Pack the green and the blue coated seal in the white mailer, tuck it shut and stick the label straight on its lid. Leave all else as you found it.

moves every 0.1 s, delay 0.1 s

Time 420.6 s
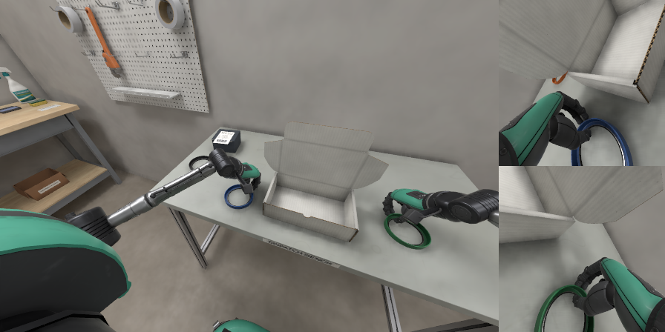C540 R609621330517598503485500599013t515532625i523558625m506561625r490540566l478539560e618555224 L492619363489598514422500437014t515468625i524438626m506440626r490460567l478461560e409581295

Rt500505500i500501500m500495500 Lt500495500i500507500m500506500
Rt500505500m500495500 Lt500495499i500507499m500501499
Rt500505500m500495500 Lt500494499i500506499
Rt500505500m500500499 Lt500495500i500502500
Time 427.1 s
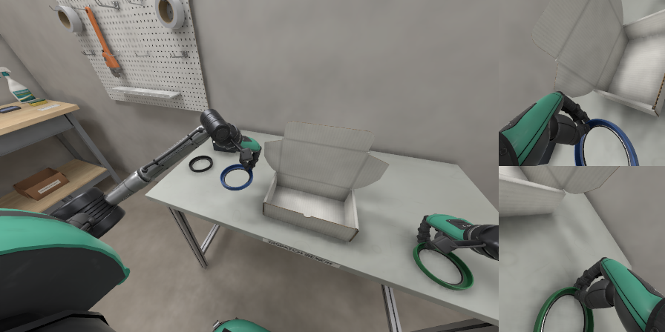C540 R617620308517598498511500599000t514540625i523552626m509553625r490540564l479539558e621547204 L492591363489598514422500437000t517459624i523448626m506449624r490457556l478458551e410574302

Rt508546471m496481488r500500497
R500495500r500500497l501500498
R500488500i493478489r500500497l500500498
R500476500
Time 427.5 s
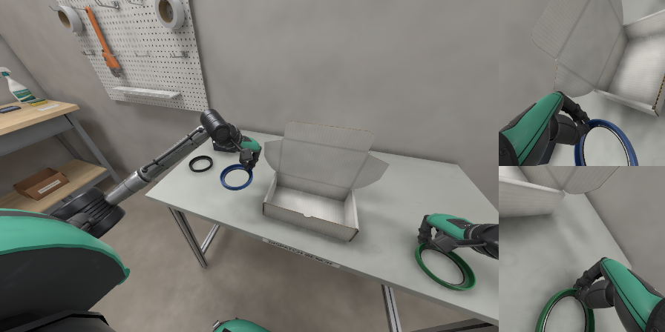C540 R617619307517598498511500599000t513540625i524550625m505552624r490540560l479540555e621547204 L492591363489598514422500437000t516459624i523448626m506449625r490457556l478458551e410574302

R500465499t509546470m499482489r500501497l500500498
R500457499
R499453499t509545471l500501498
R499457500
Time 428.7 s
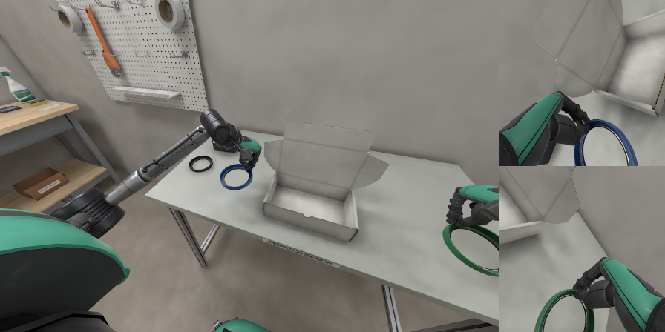C540 R617593307518598498511500599000t513541625i524550626m506552624r490542556l478542551e621541200 L493591363489598514422500438000t516459624i523448626m506449625r490457556l478458551e410574302

L546499482502517501500
L550499480503519501500
L553500479503519501500
L553500479503520501500
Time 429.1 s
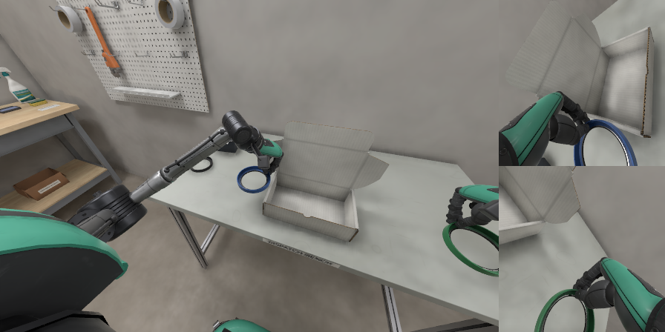C540 R617593307518598498511500599000t513541625i524550626m506552624r490542556l478542551e621541200 L511591356492598519409500459000t516459624i523448626m506449625r490457556l478458551e420576306

L552499479503520500500
L551499480503519500500
L545500482502517501500
Rt510545471r499501500 L537499485502514501500
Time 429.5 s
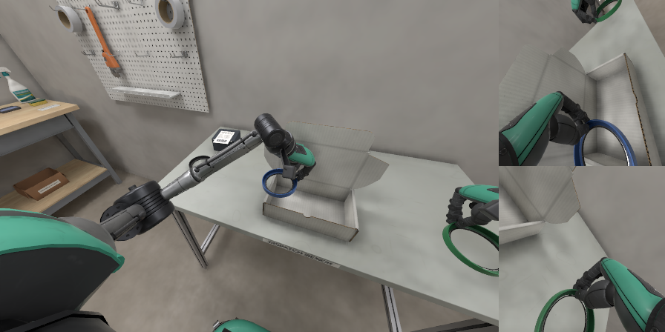C540 R617593308518598498511500599000t513541625i524550626m506552624r490542556l478542551e621541200 L533591348496597524401500484000t516459624i523448626m506449625r490457556l478458551e435577310

L522499491501509500500
L508499496
Lt500461476
hold
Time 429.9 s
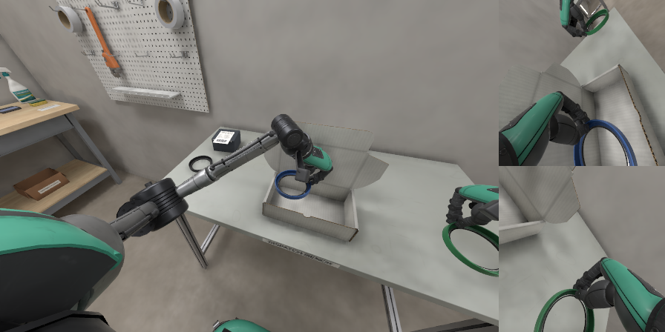C540 R617593308518598498511500599000t514541625i524550626m506552624r490543556l478542551e621541200 L541591345498597526400499495000t516459624i523448626m506449625r490457556l478458551e443576312

hold
L500515500500497500500
L500532501500495500500
L500545501500496500500
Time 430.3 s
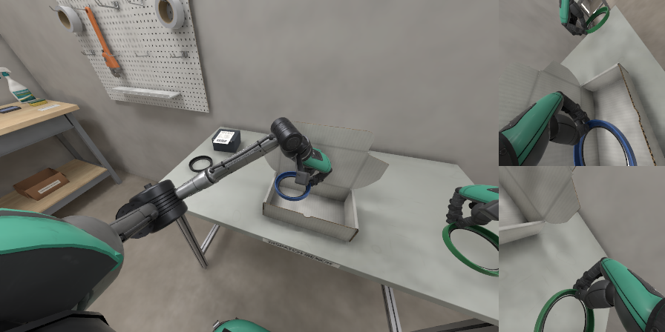C540 R617593308518598498511500599000t514541625i524550626m506552624r489543556l478542551e621541200 L541595345498597526400500493000t516459624i523448626m506449625r490457556l478458551e443577311

L499545501500498500500
L499539499
Rm498483490 L499529499
L500521499
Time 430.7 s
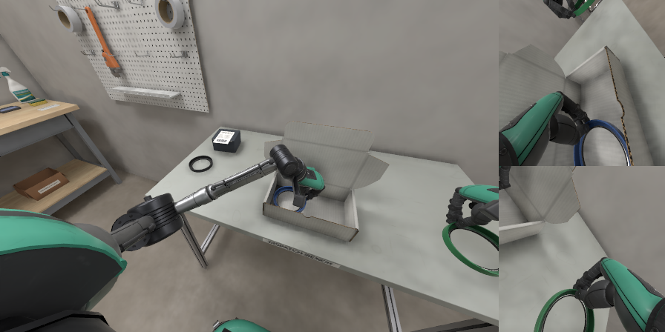C540 R617593307518598498511500599000t514541625i524550626m506552624r489543556l478542551e621541200 L541612345497597525401500490000t516459624i523448626m506449625r490457556l478458551e441583306

L500517500
L500510499
hold
Lt500461477i494522489m498519488
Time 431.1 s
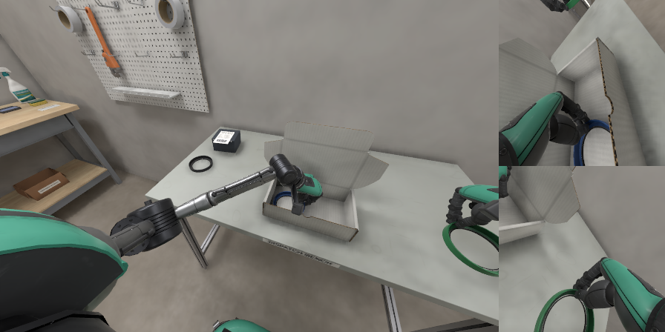C540 R617593308518598498511500599000t514541625i524550626m507552624r489543556l478542551e621541200 L541618345497597525401500490000t515459624i523448626m506448625r490457556l478458551e440585304

Rt510546470
hold
L499501501t498479490i497511495m499510494
Lt500499500i499500500m500501500
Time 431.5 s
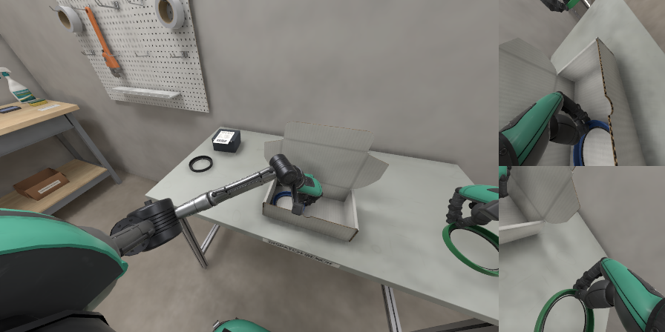C540 R617593308518598498511500599000t514541625i524550626m507552624r489543556l478542551e621541200 L541618345497597525401500490000t515459624i525448626m506448625r490457556l478458551e440585304

Lt500501500i499499500m500499500
Lt500501500i499498500m500499500
L500501500t500501499i499498499m500498499
Lt500502500i500497500m500497500
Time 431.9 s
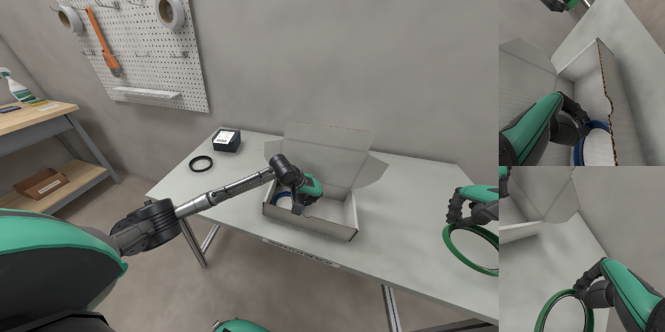C540 R617593308518598498511500599000t514541625i524550626m507552624r489543556l478542551e621541200 L541618345497597525401500490001t515462624i524446626m506446626r490457556l478458551e440585305

Lt500509500i501488500m500490500r500502503l501502502
Lt500515500i501482499m500486500r500501503l500501503
Lt500516501i501478499m500484500r500502506l501502506
Lt500510500i499480498m500490500l500501504
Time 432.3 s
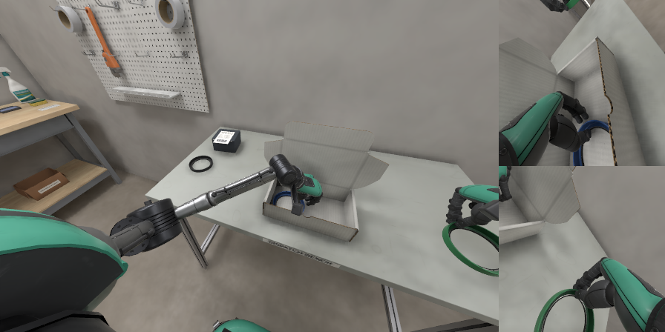C540 R617593308518598498511500599000t514541625i524550626m507552624r489543556l478542551e621541200 L541618345497597525401500490024t515473624i524434625m506434625r490458559l478459553e440585304

Li498486499
Lt500501500i499497501r500500502l500500502
L500493500i500506502r500500502
L499483500i501509502r500500502l500500502
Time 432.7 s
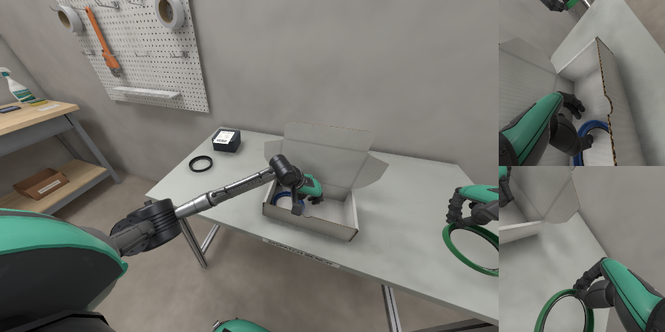C540 R617593308518598498511500599000t514541625i524550626m507552624r489543556l478542551e621541200 L541618345497597525401500490042t515480624i523419624m506427625r490459563l478460557e440585304

Rt511546470 L499469498r500500502
L498457495
L494452495498498498500r500501501
L488453499494495496500l501501501
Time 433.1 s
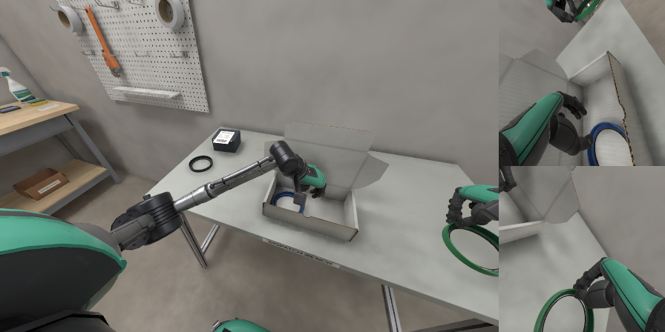C540 R617593308518598498511500599000t514541625i524550626m507552624r489543556l478542551e621541200 L540605344498597526401500490038t515480625i524426626m506427625r490459565l478460559e440582307

L482464504490493493500
L479477508488491491500
L478489510487490491500
L478492511487490491500
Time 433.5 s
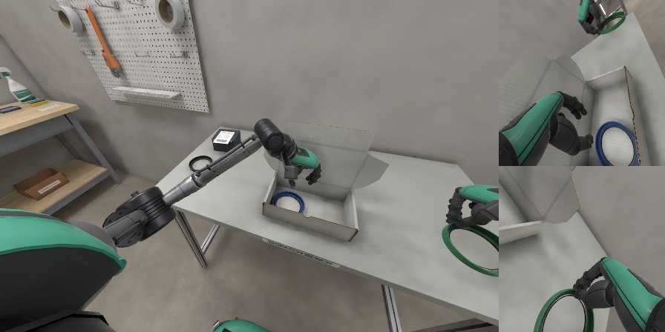C540 R617593308518598498511500599000t514541625i524550626m507552624r489543556l478542551e621541200 L533592345506599513403509479038t515480625i524426626m506427625r490460566l479461560e436580308

L478493510486490490500
L477493510486490490500
R492499504500498500500 L477493511487490490500
R479499511500496499500 L478493511487490491500
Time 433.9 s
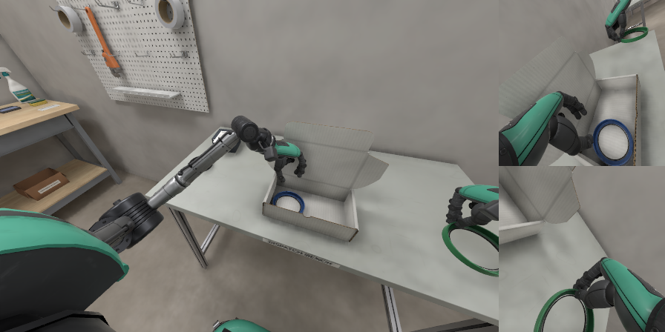C540 R617593308518598498511500599000t514541625i524550626m507552624r489543556l478542551e621541200 L525589349519598496409516463038t515480625i524427626m506427625r490460566l479461560e428582305

R465500519500493498500e502505523 L478493511487490491500e482501492
R457500523500491497500 L478493511487490490500
R453499525500490498500 L477493511487490490500
R452500525500490498500 L477494510486490490500
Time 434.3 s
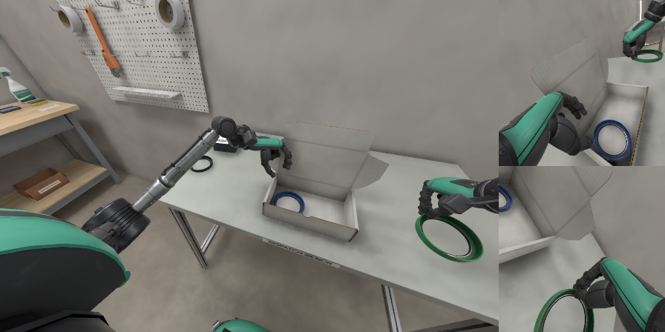C540 R603593315520598501501499600000t514541625i524550626m507552624r489543556l478542551e621543208 L516586353534592482418521447038t515480625i524427626m506427625r490460566l479461560e421582301

R453500525500491498500 L477494509486490490500
R453500525500491498500 L478494509487490490500
R452499525500490498500 L478494510487490491500
R452500525501490497500e488506540 L477494510487490491500
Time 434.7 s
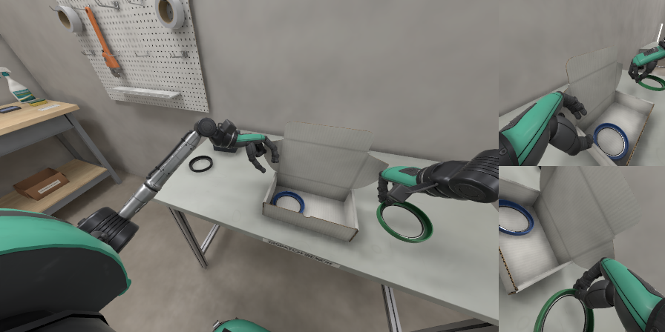C540 R584593325523597503487499599000t514541625i524550626m507552624r489543556l478542551e619548224 L508583356550582472429520433038t515480625i524427626m506427625r490460566l479461560e416584297

R453500524501490497500e486504540 L477494509487490490500
R453499525501490498500e483504540 L478494509487490490500
R453500525500490498500e480505540 L480494510486490490500
R453499525500490498500t512546469m498483490 L482493513486490490500
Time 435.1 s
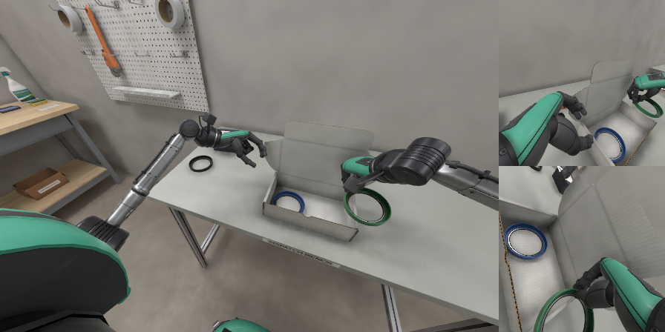C540 R565593336525596508473499596000t514541625i524550626m507552624r489543556l478542551e614550240 L499580360565568466442515420038t515480625i524427626m506427625r490460566l479461560e412586292

R456500522500491498500 L488495518487491490500
R462500519501492498500 L495494525487491490500
R474500513501494499500t511546469i493478488m499484491 L504494529487490491500
R488499507 L511496530488490492500
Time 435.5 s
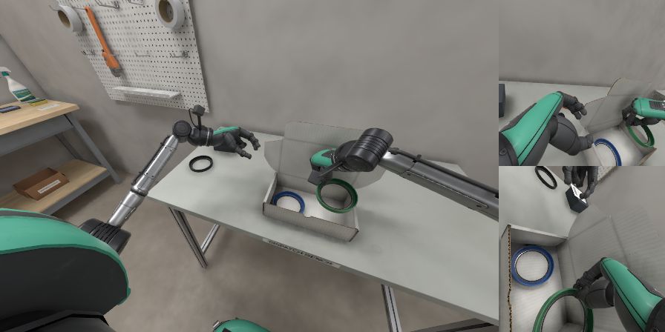C540 R548593344527596511462500592000t515541625i524550626m505552624r489543556l478542551e604552254 L496577368578551464455507411038t515480625i524427626m506427625r490460566l479461560e413587292

L519501522491493494500
L524506509495496496500
L525509499
L524510495
